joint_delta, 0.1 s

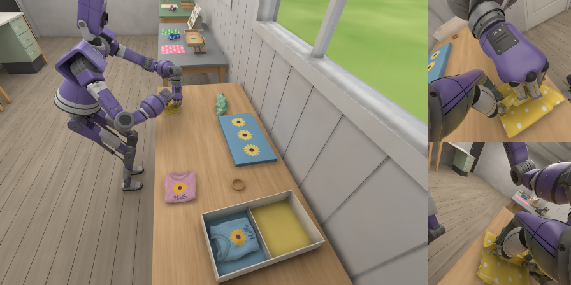R joints 58 38 -44 105 89 -72 -56, 397 -44 32, -6 20 -98, -13 97 21, 0, tips 15 36 125, 21 51 126, 4 52 127, -13 48 122. L joints 79 16 -60 84 67 -81 -25, 480 -31 35, -12 20 -97, -13 97 22, 0, tips 16 -38 124, 21 -53 126, 4 -51 125, -12 -47 122. Torso joints 421. Base. Camera 507 -1253 841, 15 70 -70, 98 -18 4

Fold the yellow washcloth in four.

R502494495489500495491499t501515495i499492497m501495498r500499500 L491508503504496512501500t501489496i499507497m500502499r500499500 B500500500
